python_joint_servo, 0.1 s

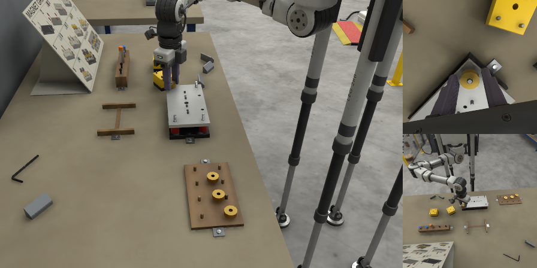R joints 55 94 -86 121 -84 91 -81, 655 37 67, 0 0 -100, -56 -83 0, 35. Torso joints 621. Base. Camera 688 1062 608, -10 -81 -58, -99 11 2
arm.servo_j([0.968, 1.645, -1.504, 2.104, -1.473, 1.590, -1.411])
arm.gripper.move(0.035)
torso.move(0.621)
base.move(0.000, 0.000, 0.000)

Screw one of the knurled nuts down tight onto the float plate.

arm.servo_j([0.966, 1.621, -1.488, 2.104, -1.485, 1.616, -1.872])
torso.move(0.620)
